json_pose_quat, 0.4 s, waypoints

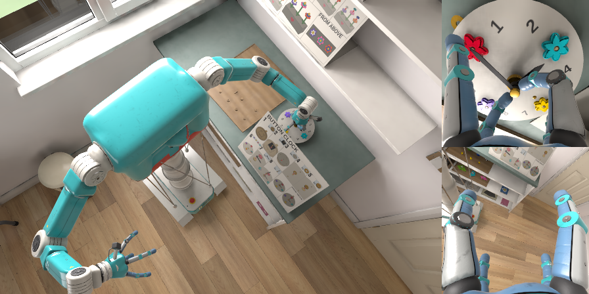R 356 -339 1234, 18 73 -66, 91 -38 -18, 126, tips 0 -73 123, 72 0 123, 0 72 123, -72 0 123. L 351 593 865, 0 0 -100, 98 -19 0, 17, tips 0 15 111, 86 0 117, 0 -15 111, -86 0 117. Base. Camera 521 -137 2346, -22 22 -95, 68 73 1
{"right": {"position": [0.356, -0.339, 1.234], "rotation": [0.290, -0.780, -0.473, -0.291], "gripper": 0.126, "thumb": [0.000, -0.073, 0.123], "index": [0.072, 0.000, 0.123], "middle": [0.000, 0.072, 0.123], "ring": [-0.072, 0.000, 0.123]}, "left": {"position": [0.351, 0.593, 0.865], "rotation": [0.001, 0.772, 0.636, 0.001], "gripper": 0.017, "thumb": [0.000, 0.015, 0.111], "index": [0.086, 0.000, 0.117], "middle": [0.000, -0.015, 0.111], "ring": [-0.086, 0.000, 0.117]}, "base": [0.000, 0.000, 0.000]}

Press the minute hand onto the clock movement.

{"right": {"rotation": [0.290, -0.780, -0.473, -0.290]}, "left": {"position": [0.351, 0.593, 0.872], "gripper": 0.019, "index": [0.092, 0.000, 0.112], "middle": [0.000, -0.016, 0.111], "ring": [-0.095, 0.000, 0.110]}}
